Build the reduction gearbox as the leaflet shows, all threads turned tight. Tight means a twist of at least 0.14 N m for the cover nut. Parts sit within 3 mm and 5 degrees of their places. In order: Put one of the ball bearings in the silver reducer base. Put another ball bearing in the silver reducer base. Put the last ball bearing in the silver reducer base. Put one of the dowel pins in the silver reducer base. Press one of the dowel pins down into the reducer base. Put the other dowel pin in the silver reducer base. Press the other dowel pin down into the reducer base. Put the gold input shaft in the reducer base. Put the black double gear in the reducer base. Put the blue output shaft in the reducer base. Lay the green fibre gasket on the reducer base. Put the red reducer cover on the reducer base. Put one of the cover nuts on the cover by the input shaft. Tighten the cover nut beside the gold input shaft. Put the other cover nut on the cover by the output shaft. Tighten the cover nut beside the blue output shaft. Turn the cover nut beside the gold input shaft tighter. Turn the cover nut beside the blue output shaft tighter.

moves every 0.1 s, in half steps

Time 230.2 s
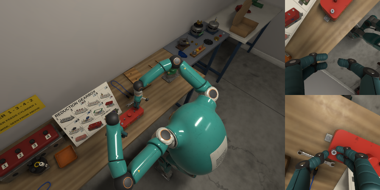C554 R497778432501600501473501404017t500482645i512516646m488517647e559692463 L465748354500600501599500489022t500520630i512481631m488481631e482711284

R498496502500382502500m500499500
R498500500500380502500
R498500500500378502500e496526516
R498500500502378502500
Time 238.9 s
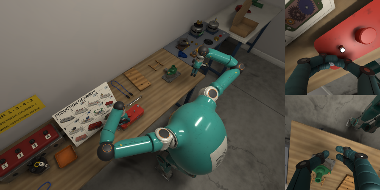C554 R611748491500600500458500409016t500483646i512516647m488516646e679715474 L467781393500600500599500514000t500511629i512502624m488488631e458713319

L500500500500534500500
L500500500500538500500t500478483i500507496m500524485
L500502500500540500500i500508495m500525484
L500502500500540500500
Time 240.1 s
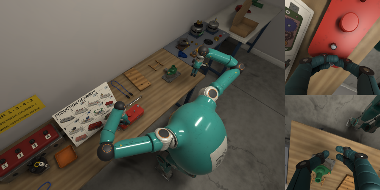C554 R611748491500600500458500409016t500483646i512516647m488516646e679715474 L468781392500600500594500466000t500511630i512504625m488487632e458713319

L500502500500538500500e500496500
L500502500500540500500
L500502500500540498500
L500502500500530498500
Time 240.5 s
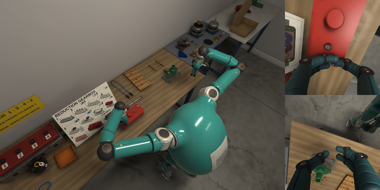C554 R611748491500600500458500409016t500483646i512516647m488516646e680714474 L468781392500600500581500441000t500511630i512504625m488487632e458713319

hold
L500502500500506500500
hold
hold
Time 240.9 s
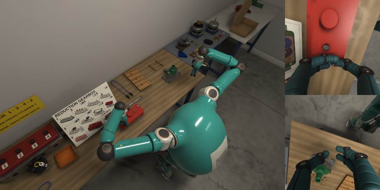C554 R611748491500600500458500409016t500483646i512516647m488516646e680715474 L468781392500600500577500436000t500511630i512504625m488487633e458713319

L500502500500508500500
L500502500500514500500
L500502500500512498500
hold
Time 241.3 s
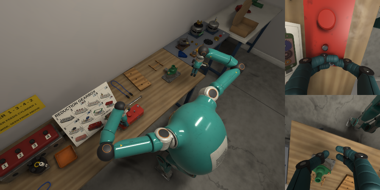C554 R611748491500600500458500409016t500483646i512516647m488516646e680715474 L468781392500600500573500432000t500511630i512504625m488487633e458713319

hold
L498502500500494500500t500483488i500505497m500521488
L498500502500490500500t500494497i500502499m500508497
L498494502500492500500t500501500i500499500m500499500
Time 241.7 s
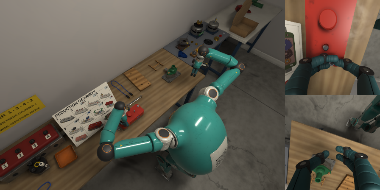C554 R611748491500600500458500409016t500483646i512516647m488516646e680715474 L468781392500600500575500434000t500511630i512504625m488487633e458713319

L500486500t500502500i500498500m500498500
L500480500t500503499i500497499m500496499
L500482500t500505499i500491501m500494499
L500490500t500508499i500484503m500492499
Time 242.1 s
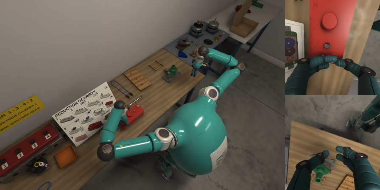C554 R611748491500600500458500409016t500483646i512516647m488516646e680715474 L468778392500600500576500435005t500514630i512500625m488484632e458712319

Li500483504m500496499
L500500500i500487504
Lt500501500i500492502m500501499
hold
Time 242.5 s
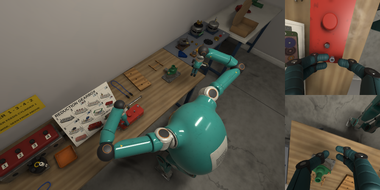C554 R611748491500600500458500409016t500483646i512516647m488516646e680715474 L468777392500600500576500435021t500520629i512484629m488480631e458712319

Li500498501
hold
L500502500
hold
hold
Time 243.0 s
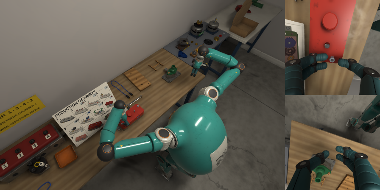C554 R611748491500600500458500409016t500483646i512516647m488516646e680715474 L468777392500600500576500435023t500520630i512481631m488481631e458712319

hold
L498496500500470500500
L498494502500442500500
L498494502500430500500
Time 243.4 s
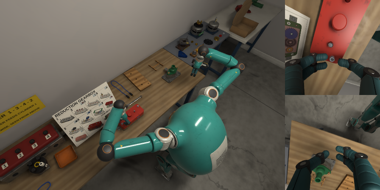C554 R611748491500600500458500409016t500483646i512516647m488516646e680715474 L468777392500600500591500458023t500520630i512481631m488481631e458712319

L498496500500428500500e504490500
L496496500500428500500
L496496502500430500500
L496496502500430500500
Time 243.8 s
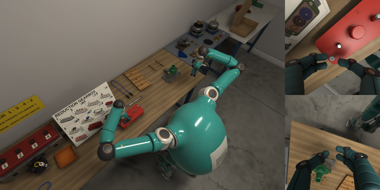C554 R611748491500600500458500409016t500483646i512516647m488516646e679715474 L467776393500600500600499510023t500520630i512481631m488481631e458711319

R500500500 L496498502500432500500
L496504502500444500500
L496510500498458500500
L498510500498478500500
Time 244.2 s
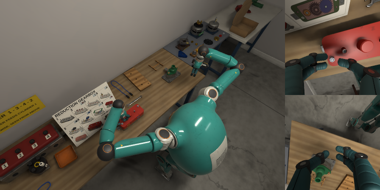C554 R611748491500600500458500409016t500483646i512516647m488516646e679715474 L466777393501600500589500545023t500520630i512481631m488481631e458712319

L500504500500492500500
hold
hold
L500510498
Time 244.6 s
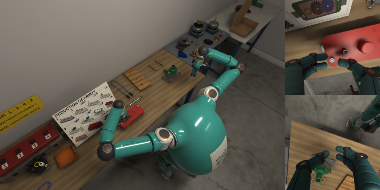C554 R611748491500600500458500409016t500483646i512516647m488516646e679715474 L466777393501600500588499547023t500520630i512481631m488481631e458712319

L500518496
L500518496500500502500
L500514498
L500510500
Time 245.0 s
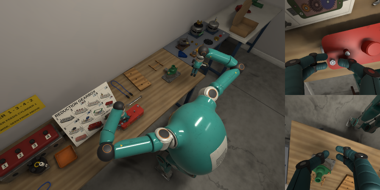C554 R611748491500600500458500409016t500483646i512516647m488516646e679715474 L466781392500600500588500547023t500520630i512481631m488481631e458713319

hold
L500500500
Lt500495500i500504500m500504500
Li500505500m500505500
Lt500495500i500505500m500505500
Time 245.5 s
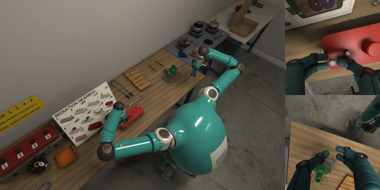C554 R611748491500600500458500409016t500483646i512516647m488516646e679715474 L466781392500600500588500547017t500517630i512484631m488483631e458713319

Lt500497500i500505500m500505500
Lt500497500i500505500m500505500
Lt500497500i500505500m500505500
Lt500501500i500505500m500505500
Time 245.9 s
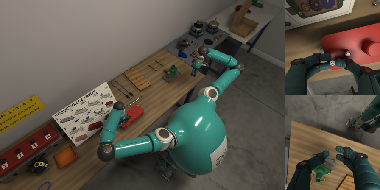C554 R611748491500600500458500409016t500483646i512516647m488516646e679715474 L466781392500600500588500547008t500514630i512490631m488488631e458713319

Li500505500m500500499
Lt500500499i500503500m500501499
Lt500491495i500505496m500507496
Lt500483489i500511492m500515492
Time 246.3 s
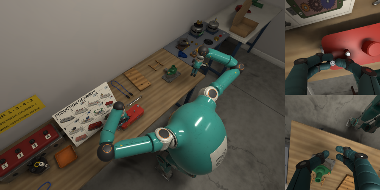C554 R611748491500600500458500409016t500483646i512516647m488516646e679715474 L466781392500600500588500547007t500515629i512494631m488489631e458713319

Lt500479485i500514489m500519488
L500500500500504500500i500511493m500520487
L500502500500516500500t500479484i500508496m500523486
L500502500500528500500
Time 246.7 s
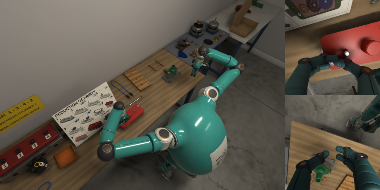C554 R611748491500600500458500409016t500483646i512516647m488516646e679715474 L467781393500600500591500542000t500512629i512503624m488488632e458713319

L500502500500534500500t500478483i500507496m500524485
L500502500500534500500
L500502498500522498500
hold
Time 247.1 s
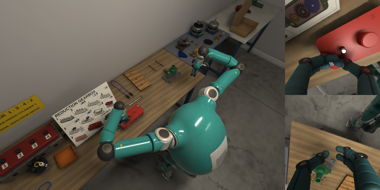C554 R611748491500600500458500409016t500483646i512516647m488516646e679715474 L467781393500600500597500523000t500511630i512504625m488487633e458713319

hold
L498502498500516500500
L500502498500526500500t500479483m500525483
L500504498500520500500
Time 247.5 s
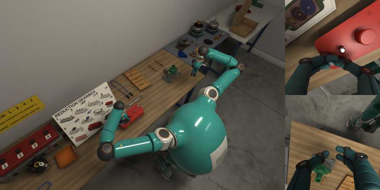C554 R611748491500600500458500409016t500483646i512516647m488516646e679715474 L467781393500600500599500514000t500511630i512504625m488487633e458713319

hold
hold
L498502498500496500500t500483488i500505496m500520488
L498502498500490500500t500494497i500502499m500508497
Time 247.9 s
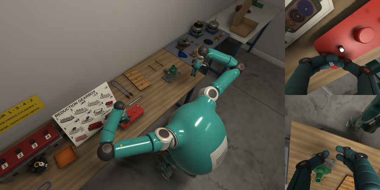C554 R611748491500600500458500409016t500483646i512516647m488516646e679715474 L467781393500600500599500512000t500511630i512504625m488487633e458713319

L498500498t500501500i500499500m500499500
L498498498t500502500i500498500m500498500
L498486498t500503500i500497500m500496500
L500472500t500504499i500496500m500495500e504486500
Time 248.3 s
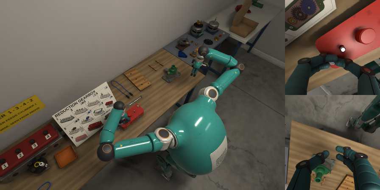C554 R611748491500600500458500409016t500483646i512516647m488516646e679715474 L467780392500600500599500515003t500513630i512502626m488486633e458713319

L506460508t500509500i500484503m500491499
L514454520t500506499i500482503m500496498
L533460545498502500500i500485503
L551470573498506500500i500491502m500501499
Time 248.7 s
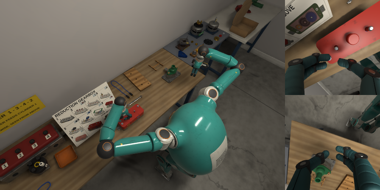C554 R611748490500600500458500409016t500483646i512516647m488516646e679715474 L469772395500600500599500515020t500520630i512487628m488480631e457710324

L564484589500508500500i500496502e484492610
L568494591500506500500
L568502591500506500500
L566508589500508500500
